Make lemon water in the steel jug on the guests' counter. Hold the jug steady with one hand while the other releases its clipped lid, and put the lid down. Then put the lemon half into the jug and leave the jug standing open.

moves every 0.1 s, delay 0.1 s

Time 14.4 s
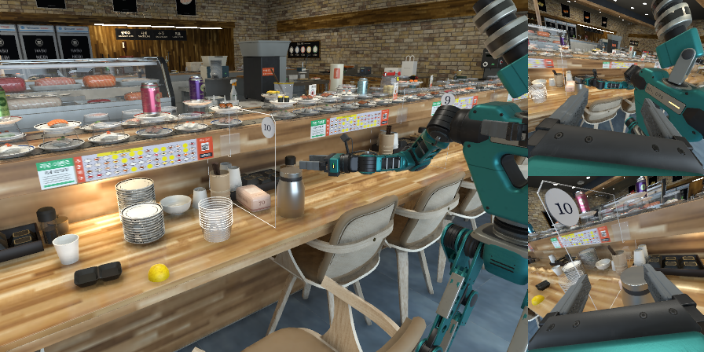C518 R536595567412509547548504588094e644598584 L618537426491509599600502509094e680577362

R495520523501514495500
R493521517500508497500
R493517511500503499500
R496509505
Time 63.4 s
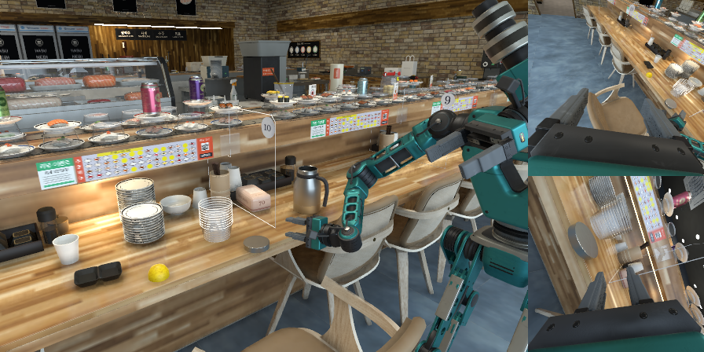C518 R517636518421509561503402519038e584604548 L581550411412547489487500599094e687505376

R489522476511492499500
R485523487508494499500
R484520498505496499500
R486515504
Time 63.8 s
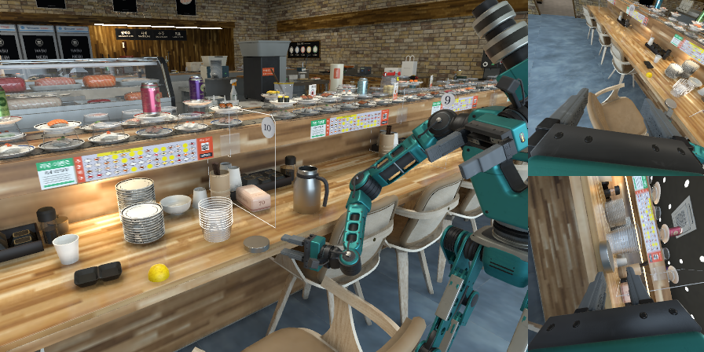C518 R512646507415500552500400501038e584609537 L581550411412547489487500599094e687505376

R492508504
R498503502
hold
hold
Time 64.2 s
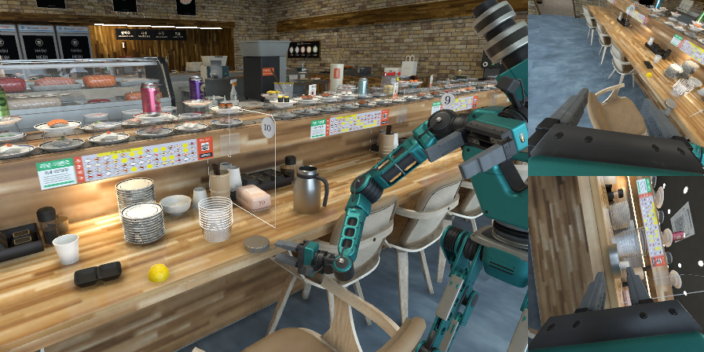C518 R508650508414500551500400500038e584609535 L581550411412547489487500599094e687505376

R493500504
R485500508
R483500509
R486500508
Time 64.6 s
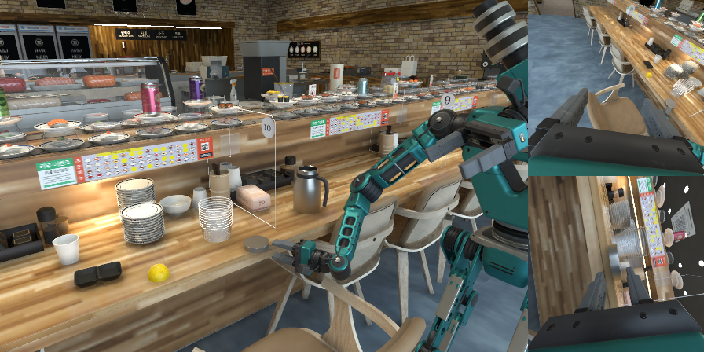C518 R505650510414500551500400500038e584609535 L581550411412547489487500599094e687505376

R491500505
R495500502
hold
hold
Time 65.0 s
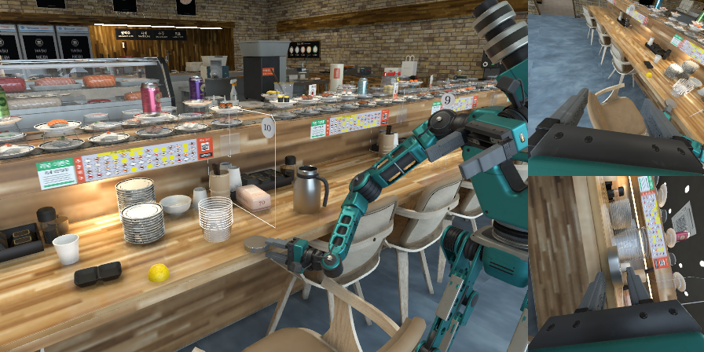C518 R500650513414500551500400500038e583608534 L581550411412547489487500599094e687505376

R500501500500500500462
hold
R500500500
hold
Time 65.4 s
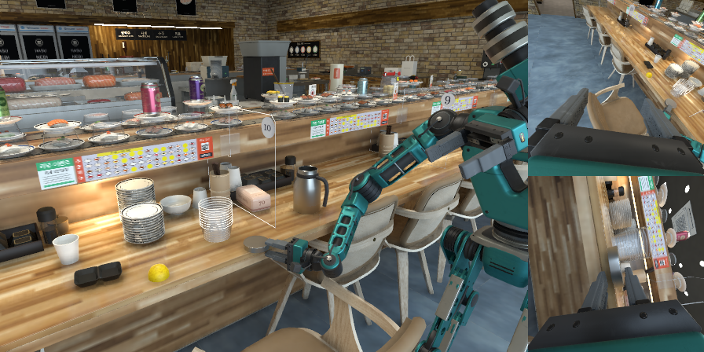C518 R500650513414500551500400500028e583608534 L581550411412547489487500599094e687505376

hold
hold
R500499500
R500494500
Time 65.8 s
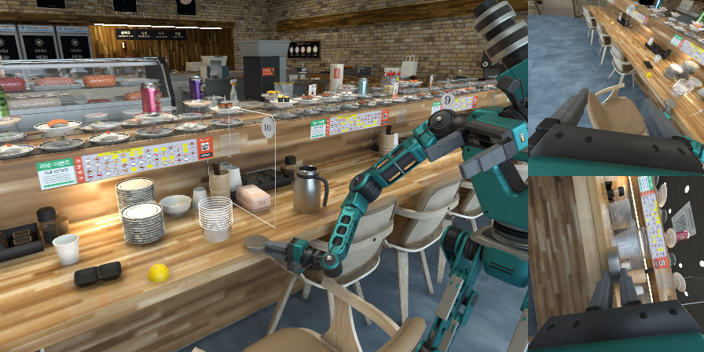C518 R500650513414500551500400500018e583608534 L581550411412547489487500599094e687505376

R500488500
R500485501
R500486501
R500492500
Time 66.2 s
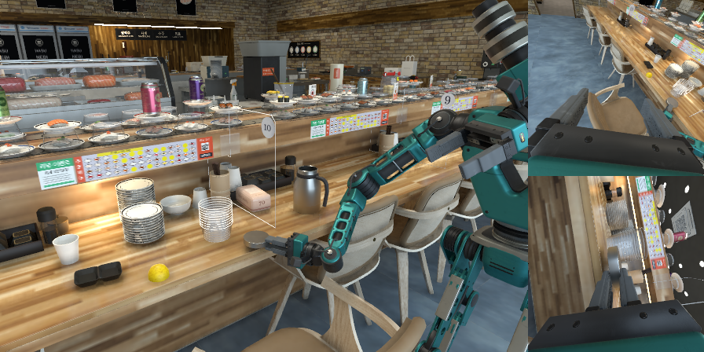C518 R500645513414500551500400500018e582606537 L581550411412547489487500599094e687505376

hold
hold
R498488495503496499500
R495476489505492498500
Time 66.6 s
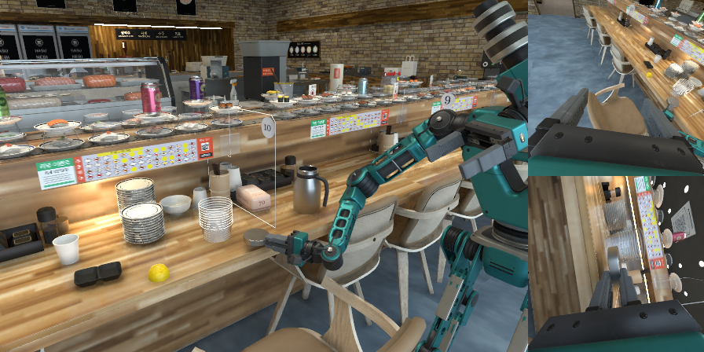C518 R500643512413500550499400499018e581606538 L581550411412547489487500599094e687505376

R491468486507489496500
R487466482508487496500
R482468480509487496500
R477472479509487495500
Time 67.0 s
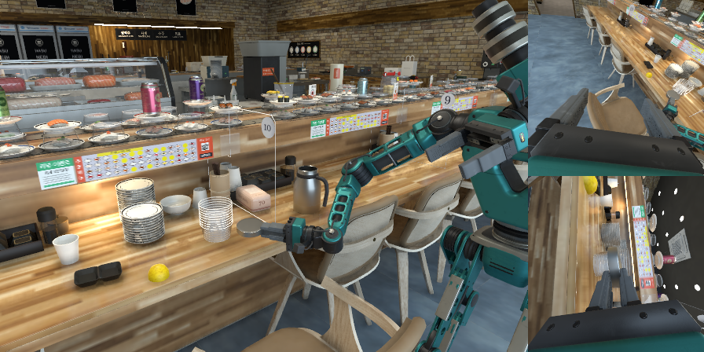C518 R495629505406501534495401488018e578598545 L581550411412547489487500599094e687505376

R472476479509487495500e488479502
R468479478508486496500e482470496
R466481477508486495500e479463491
R465482478509487495500e480461486
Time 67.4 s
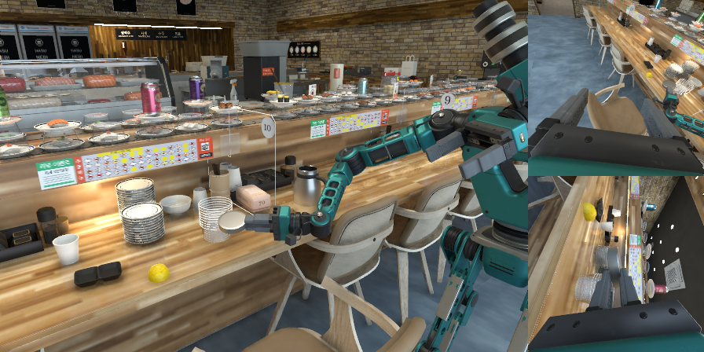C518 R482619496401504515492404473018e572588546 L581550411412547489487500599094e687505376

R465483478508487495500e483462483
R466483478508487495500e486465481
R466483478509487495500e490468479
R466483477509486495500e491471473
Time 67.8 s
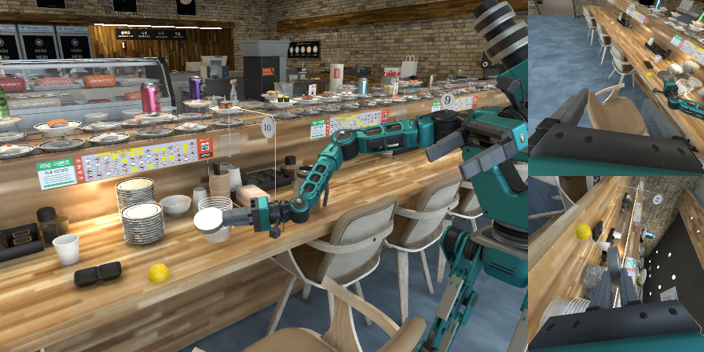C518 R467612486401511496491409459018e564572538 L581551411412547489487500599094e687506376

R466483478508487495500e494478470
R468483479507488495500e496487468
R475487482506490496500e499495471
R482490487505493498500e500502475 L500500500
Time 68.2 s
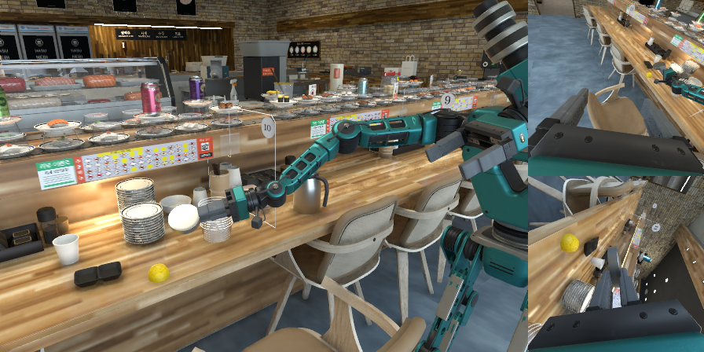C518 R452604477404520479494416447018e562563526 L581551411412547489487500599094e687505376

R491496493502496499500
hold
R501500499500500500500
hold
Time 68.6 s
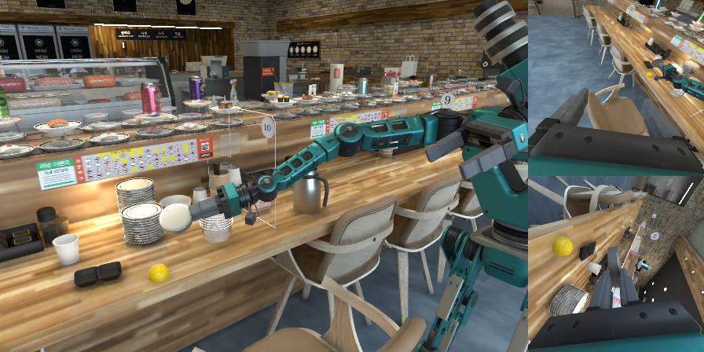C518 R448603475406522475495417444018e562563519 L581551411412547489487500599094e687505376

R500500500
hold
hold
R500503500e500503500 L500504500e500504500
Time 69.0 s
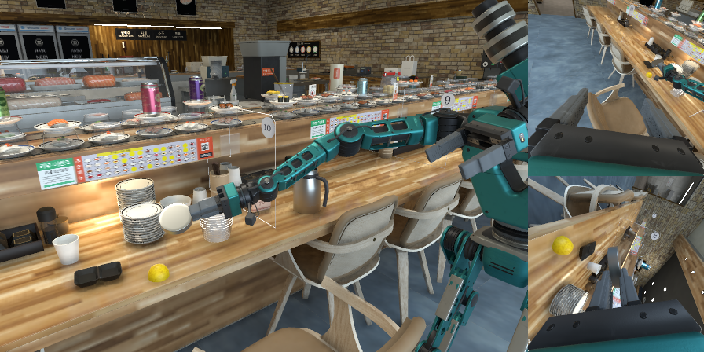C518 R448603475406522475495417444018e562563519 L581551411412547489487500599094e687505376

R500510500e500510500 L500510500e500511500
R500518500e500517500 L500518500e500518500
R500523500e500523499 L500523500e499522499
R500525500e501525498 L500526500e498523498
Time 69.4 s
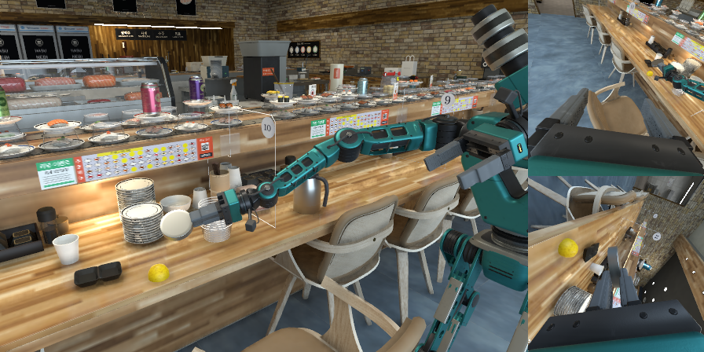C518 R449609475406522475495417444018e562567519 L581557411412547489487500599094e687510376

R500523500e500523498 L500523500e499521499
R500519500e500520500 L500519500e500519500
R500518500e500519500 L500518500e500519500
R500519500e500519500 L500519500e500519500
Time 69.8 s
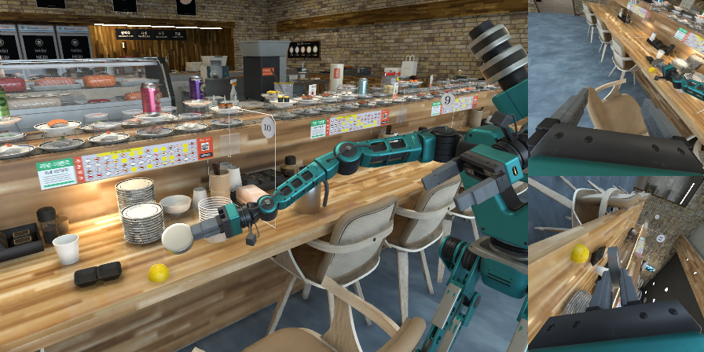C518 R449618475406522475495417444018e562578518 L581566411412547489487500599094e687519376

R500518500e500519500 L500518500e501519501
R500519500e500520500 L500519500e500519501
R500519501e500520500 L500519500e500520500
R500519500e500519500 L500519500e500519500
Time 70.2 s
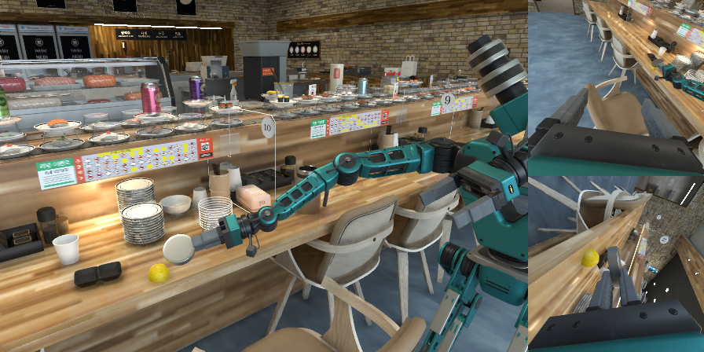C518 R448627475406522475495417444018e562586518 L581575411412547489487500599094e687528376

R500515500e500516501 L500515500e502517501
R500508500e499510502 L500509500e503512502
Le502505501
R500499500
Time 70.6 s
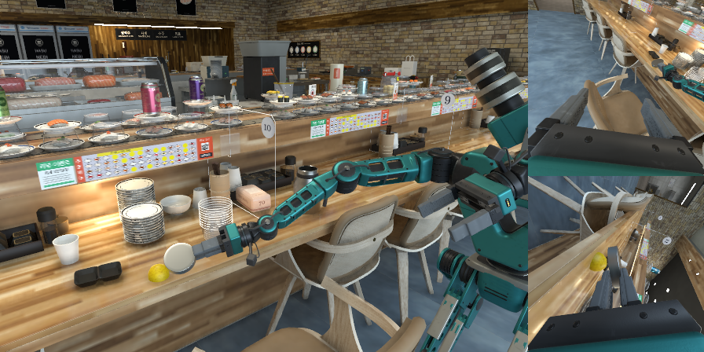C518 R448632475406522475495417444018e562593519 L581581411412547489487500599094e687535376

hold
L500501500
hold
R499503500
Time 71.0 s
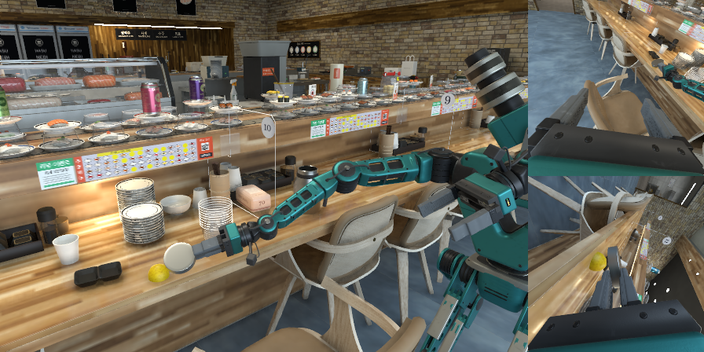C518 R448632475406522475495417444018e562593519 L581580411412547489487500599094e687535376

R496510499500499500500
R494512499
R495512500
R495506499499500501500
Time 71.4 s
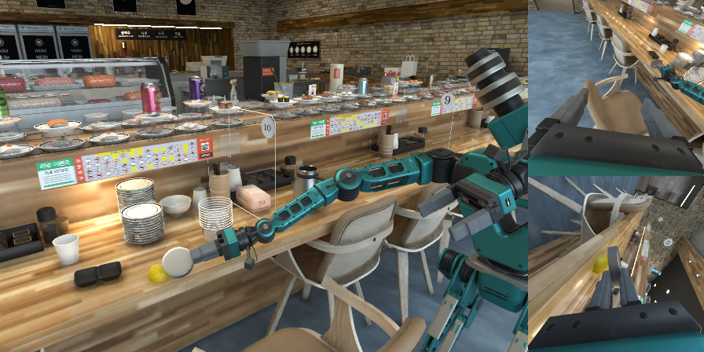C518 R447636474406522474496417444018e562598515 L581581411412547489487500599094e687535376

R495503501e509520477
R497505505500501500500e508515481
R499504504501501499500
R500501501
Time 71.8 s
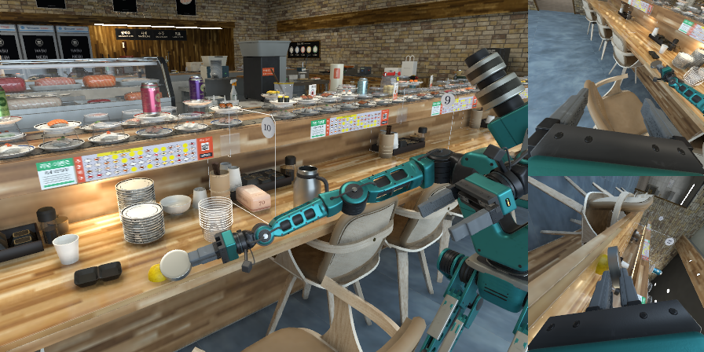C518 R445639476406522474496417444018e566606507 L581581411412547489487500599094e687536376

hold
hold
hold
R500500502
R499499504
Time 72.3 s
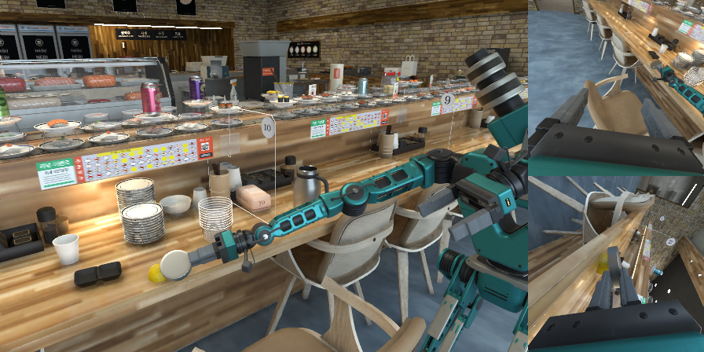C518 R445639475406523474495418444018e566607506 L581580411412547489487500599094e687536376

R499499505500501500500
R499499505
R499500504500501500500
R499499504e499498505
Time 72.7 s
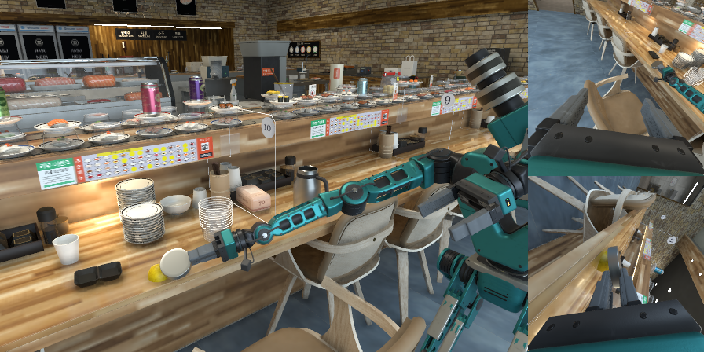C518 R444639478406523475494418444018e566606507 L581581411412547489487500599094e687536376

R500500503499500501500e496494511
R500500505500501501500e496491513
R501501505e496491513
R501500505
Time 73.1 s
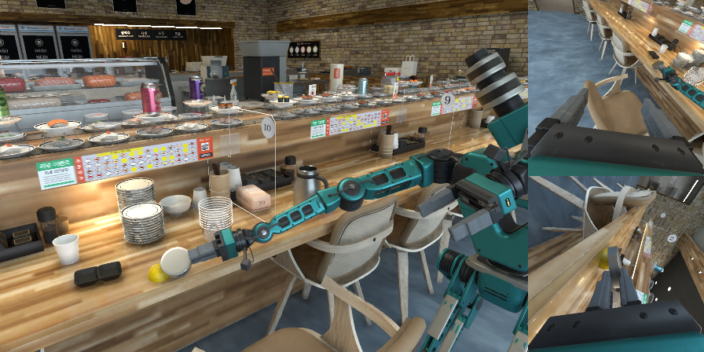C518 R444639479405522477494417444018e564604510 L581580411412547489487500599094e687536376

R502500504
R501500504
R501500504500501500500
R502501504
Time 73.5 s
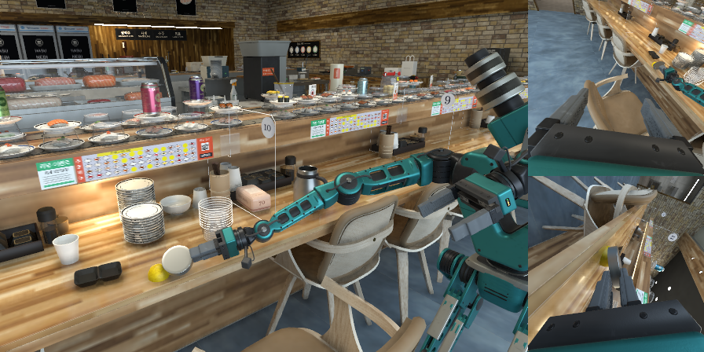C518 R445639481405522477494417444018e563601515 L581581411412547489487500599094e687536376

R502500504
R501499504
hold
hold
